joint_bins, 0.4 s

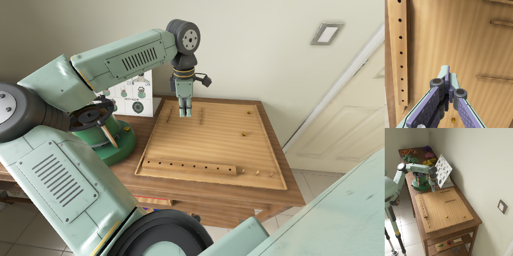R joints -31 114 71 108 61 99 33, 594 -204 175, 0 0 -100, 90 -44 -1, 0. Torso joints 606. Base. Head -28 46. Camera 227 -38 506, 61 -33 -72, -47 -88 0

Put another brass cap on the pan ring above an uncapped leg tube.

185 118 146 122 145 119 91 60 128 128 128 128 128 128
